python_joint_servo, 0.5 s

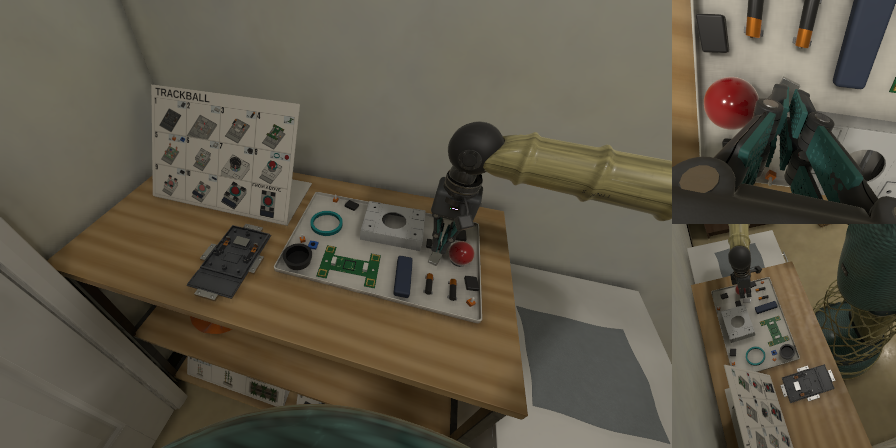R joints 97 40 85 117 94 87 -97, 639 -68 869, 1 1 -100, 11 99 1, 5. Torso joints 524. Base. Camera 128 23 1376, 68 20 -70, 29 -96 0
arm.servo_j([1.698, 0.696, 1.482, 2.037, 1.649, 1.512, -1.699])
arm.gripper.move(0.005)
torso.move(0.524)
base.move(0.000, 0.000, 0.000)

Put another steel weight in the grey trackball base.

arm.servo_j([1.649, 0.696, 1.456, 2.044, 1.588, 1.477, -1.691])
arm.gripper.move(0.007)
